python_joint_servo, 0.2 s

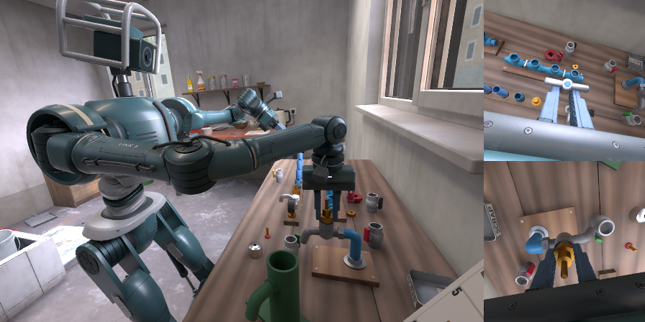R joints 82 2 -73 46 -108 96 129, 595 -42 927, 0 -1 -100, -100 -4 0, 27. L joints 77 68 -62 132 -124 85 62, 476 265 1063, 71 3 -71, 4 -100 0, 16. Torso joints 374. Base. Camera 570 -560 1222, -31 91 -28, 95 30 -9
right.servo_j([1.425, 0.044, -1.275, 0.807, -1.891, 1.681, 2.257])
right.gripper.move(0.027)
left.servo_j([1.350, 1.180, -1.085, 2.297, -2.157, 1.482, 1.088])
left.gripper.move(0.016)
torso.move(0.374)
base.move(0.000, 0.000, 0.000)

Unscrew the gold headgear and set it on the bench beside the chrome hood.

right.servo_j([1.438, 0.043, -1.304, 0.799, -1.860, 1.670, 1.818])
right.gripper.move(0.000)
left.gripper.move(0.000)
